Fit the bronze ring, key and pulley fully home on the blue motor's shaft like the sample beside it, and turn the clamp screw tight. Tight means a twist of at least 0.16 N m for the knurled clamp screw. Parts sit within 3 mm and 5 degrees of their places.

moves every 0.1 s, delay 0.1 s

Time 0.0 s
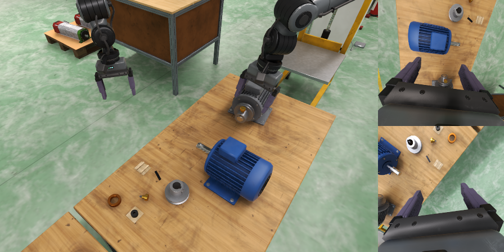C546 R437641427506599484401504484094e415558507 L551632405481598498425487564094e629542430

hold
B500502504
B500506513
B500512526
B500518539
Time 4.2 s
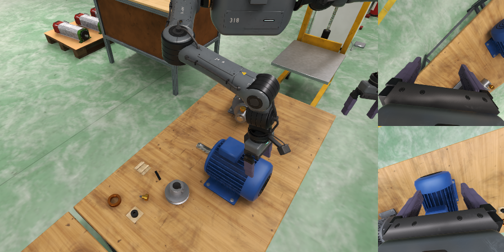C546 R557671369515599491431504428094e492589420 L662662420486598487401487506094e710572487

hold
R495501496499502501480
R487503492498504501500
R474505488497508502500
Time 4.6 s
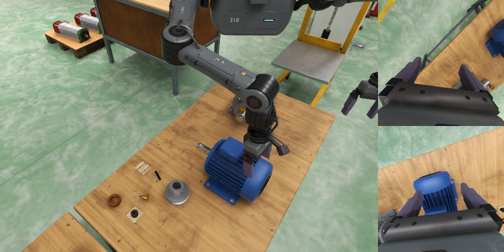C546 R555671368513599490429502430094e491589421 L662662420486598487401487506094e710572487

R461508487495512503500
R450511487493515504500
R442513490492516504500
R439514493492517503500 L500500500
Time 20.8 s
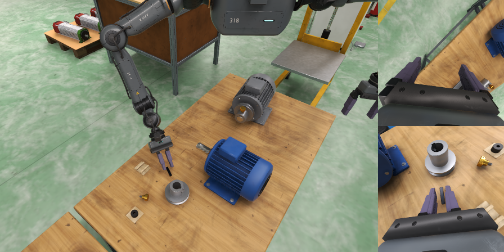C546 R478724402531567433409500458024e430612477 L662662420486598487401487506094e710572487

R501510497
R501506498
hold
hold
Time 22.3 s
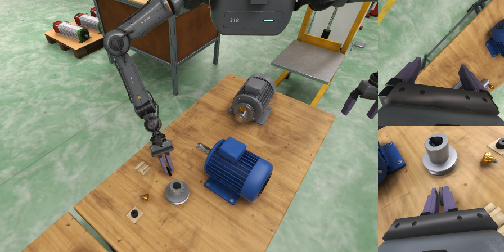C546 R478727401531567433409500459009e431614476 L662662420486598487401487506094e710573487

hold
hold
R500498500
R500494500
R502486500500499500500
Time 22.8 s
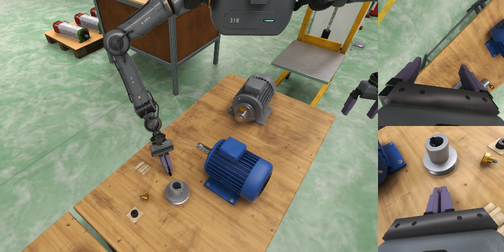C546 R478726401531567433409500459009e431613476 L662662420486598487401487506094e710573487

R506477502500496500500
R513469505501493501500e488476504
R523462508501491500500
R532461510500488500500
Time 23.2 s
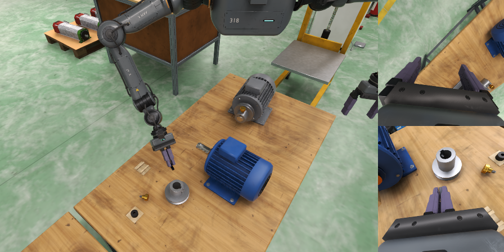C546 R484713403536568436413500451009e426604479 L662663420486598487401487506094e710573487

R539463514500486500500
R543466515500486500500
R546469516500486499500
R546477516500487499500
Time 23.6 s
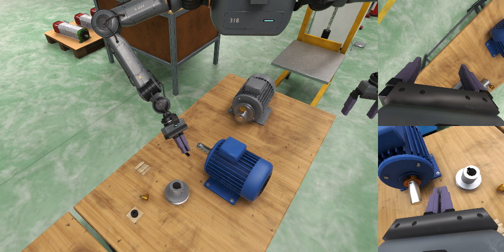C546 R505696410550568446427500432009e424598481 L662663420486598487401487506094e710573487

R543487515500488499500
R534498512500490499500e507505485
R522507508500493500500
R512510504500496500500
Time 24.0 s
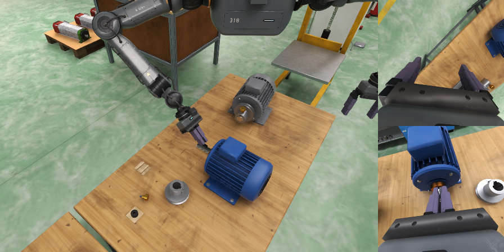C546 R517695414556568453436500423009e426600475 L662662420486598487401487506094e710572487

R505509503
R500506501
hold
R500500499
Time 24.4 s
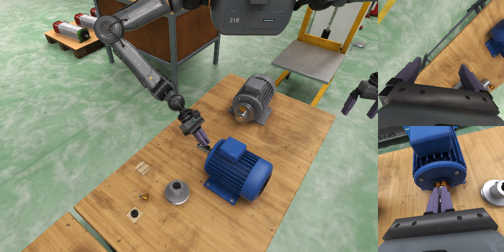C546 R519698415557568454437500422009e427602474 L662662420486598487401487506094e710572487

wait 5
R500501500
R500502500
R500504500
R500505500
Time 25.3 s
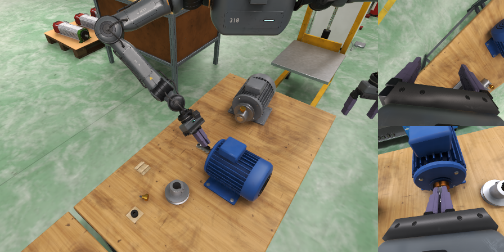C546 R519699415557568454437500422009e427603474 L662662420486598487401487506094e710572487

R500506500
R500506500
R500504501
R500504501
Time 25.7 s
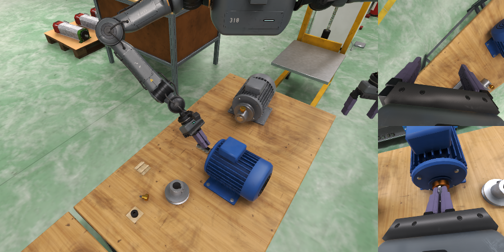C546 R519701415557567453437500422009e428604473 L662662420486598487401487506094e710572487

R500504501500500500500
hold
hold
R500503501
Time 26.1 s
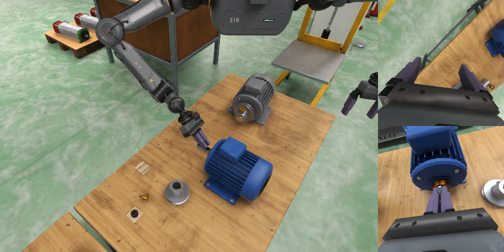C546 R519701415558567453437500422009e428604474 L662663420486598487401487506094e710572487

R500502501
R500500501
R500498501
R500497500
R500497499
hold
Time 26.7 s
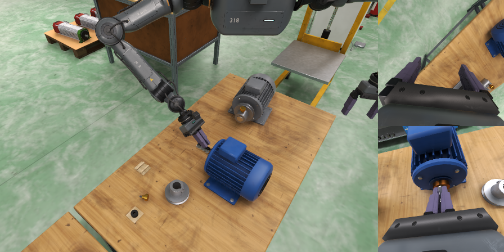C546 R519700415557567453437500422009e428603474 L662662420486598487401487506094e710572487

hold
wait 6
R500501500
R500502500
R500503500
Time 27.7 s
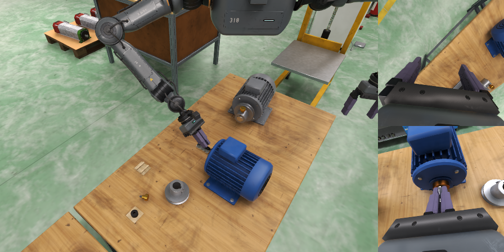C546 R519700415557567453437500422009e428603474 L662662420486598487401487506094e710572487

R500504500
R500504500
hold
R500501500
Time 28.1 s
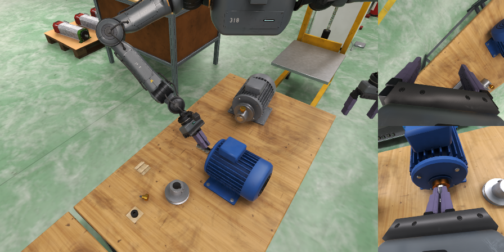C546 R519702415558567453437500422009e428604473 L662662420486598487401487506094e710572487

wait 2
R500501500500500500540
R500501500500500500540
R500501500500500500540
R500500500500500500540
R500500500500500500540
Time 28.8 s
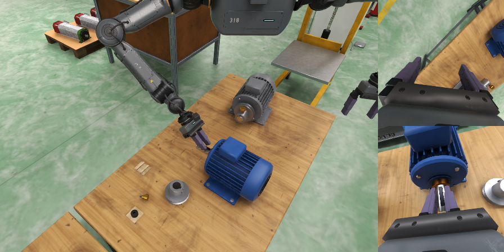C546 R519702415558567453437500422036e428604473 L662663420486598487401487506094e710572487

R500500499500500500535
hold
hold
hold
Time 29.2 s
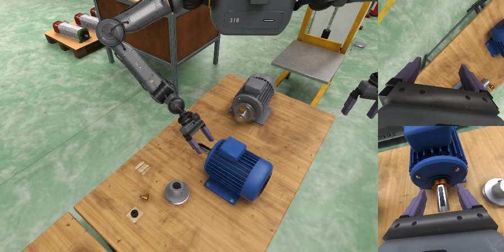C546 R519702415558567454437500422078e428604473 L662662420486598487401487506094e710572487

hold
R499498501
R498495502
R495489500501500502500
R490483496503499505500
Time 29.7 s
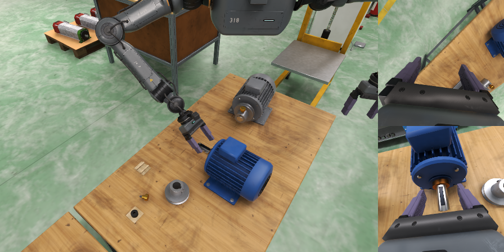C546 R518699415557568454437500422078e427602475 L662663420486598487401487506094e710572487

R482481487506499509500
R476484477509498513500
R471490467511498517500
R468498458513498519500
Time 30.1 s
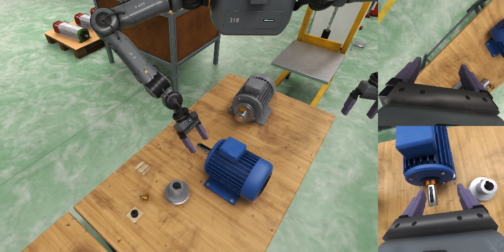C546 R508693406544582464439498421078e427594470 L662663420486598487401487506094e710572487

R467506453515497521500e528489447
R468511452515497521500e539492440
R470516455515498520500e546496443
R473523462514498519500
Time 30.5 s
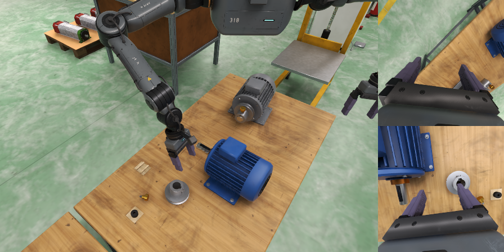C546 R493697387519597486443499418078e441591447 L662662420486598487401487506094e710572487

R480526470511497516500
R488526480508498512500
R493522490505499508500
R496515496
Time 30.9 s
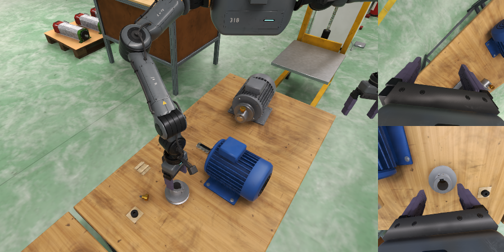C546 R487707377501600499445500416078e460596433 L662662420486598487401487506094e710572487

R499508499501500501500
hold
hold
R499500499
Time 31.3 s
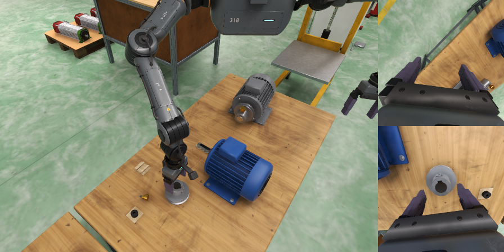C546 R487709377500600500445500416078e462597432 L662662420486598487401487506094e710572487

hold
hold
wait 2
R500502500500500500492
R500506500
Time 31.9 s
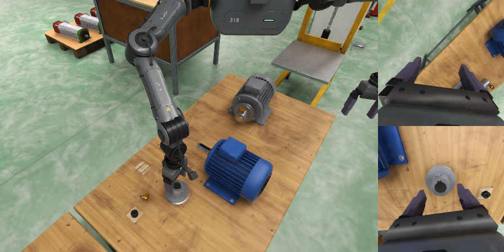C546 R487710377500600500445500416078e462598432 L662662420486598487401487506094e710573487

R500511500
R501514501
R501517501
R500519500
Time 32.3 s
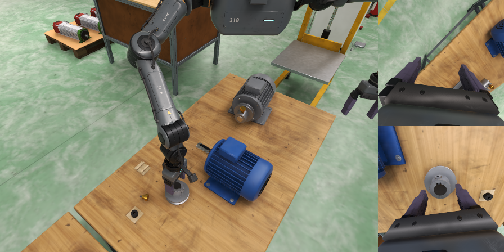C546 R487715377500600500445500416070e465601432 L662662420486598487401487506094e710572487

R500518500
R500515500
R500510499
R500506500
